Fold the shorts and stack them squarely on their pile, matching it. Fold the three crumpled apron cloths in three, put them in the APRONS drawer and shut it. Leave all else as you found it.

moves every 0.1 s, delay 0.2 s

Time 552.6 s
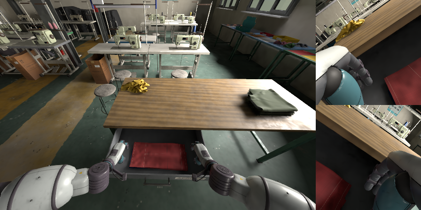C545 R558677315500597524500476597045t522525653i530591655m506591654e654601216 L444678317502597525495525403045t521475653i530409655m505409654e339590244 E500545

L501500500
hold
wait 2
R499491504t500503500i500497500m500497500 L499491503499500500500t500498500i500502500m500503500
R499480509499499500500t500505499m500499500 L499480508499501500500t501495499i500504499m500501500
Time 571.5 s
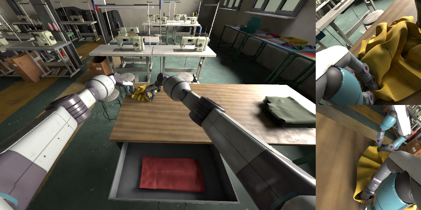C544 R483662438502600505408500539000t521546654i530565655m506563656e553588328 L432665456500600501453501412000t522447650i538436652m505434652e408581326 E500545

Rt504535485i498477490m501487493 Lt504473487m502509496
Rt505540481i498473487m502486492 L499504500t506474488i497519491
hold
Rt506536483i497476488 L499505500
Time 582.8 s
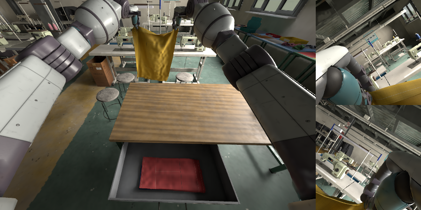C545 R532535490486582556480442579000t517552652i530560654m503560654e575541336 L463536491507582557489557419000t517447650i530435653m505431655e417534335 E500545

R501500501 L499500501500502500500
L499500501500504500500
R502500501 L498500501500507500500
R503500501500499500500 L498500501500508500500
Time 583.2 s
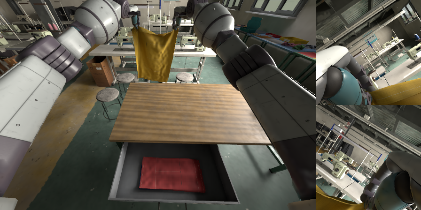C545 R532535491486582556480442579000t517552652i530560654m503560654e575541336 L463536492508582557487557419000t517447650i530435653m505431655e417534336 E500545

R504500502 L497500501500509500500
R503499502500499500500 L498500501500510499500
R503500502 L497500501499510499500
R503500502500499500500 L497499502500509500500
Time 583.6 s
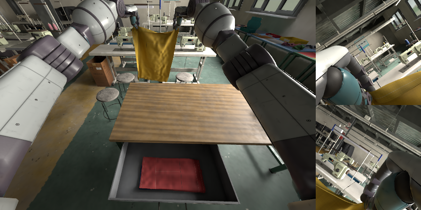C545 R533535491486582556479442579000t517552652i530560654m503560654e575540336 L462536492515582556478557421000t517447650i530435653m505431655e417534336 E500545

R504500502 L497498502500509500500
R504499502 L498499501500509500500
L499499500500508500500
R502500501500499500500 L499500500500505500500i499521490
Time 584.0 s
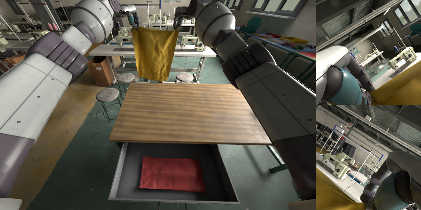C545 R534535492485582555478443579000t517552652i530560654m503560654e574539336 L461536493522582553468557424000t517447650i530435653m505431655e422533337 E500545

hold
R501500500500500500500
L500500500500500500500
R500500500
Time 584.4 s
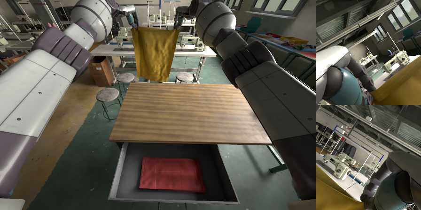C545 R535535492484582555478443579000t517552652i530560654m503560654e573538336 L461536493525582551464557427000t517447650i532436653m505431655e427530337 E500545

hold
hold
B495496500
B486489500
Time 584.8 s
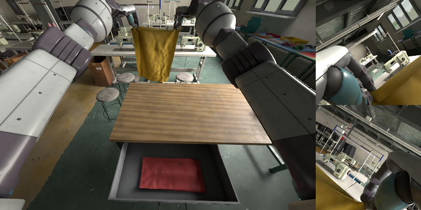C545 R535535492485582555478443579000t517552652i530560654m503560654e573538336 L461536493525582551464557427000t518447650i532436653m505431655e427530337 E500545

B474480501
B465473501
B460469500
B458468500
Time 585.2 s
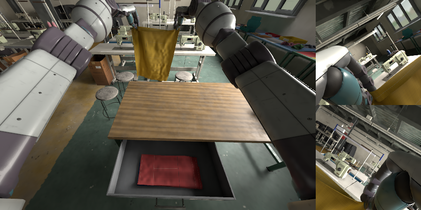C545 R535536492485582555478443579000t517552652i530560654m503560654e573538336 L461537492526582551464557426000t518447650i532436653m505431655e427530337 E500545

B461470500
B467475501
B476482501
B487490500
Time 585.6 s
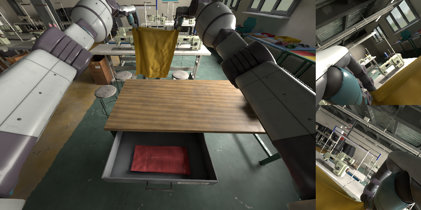C544 R535534492485582556478442579000t517552652i530560654m503560654e571539339 L461535493525582552464558427000t518447650i532436653m505431655e425530340 E500545

hold
hold
hold
hold
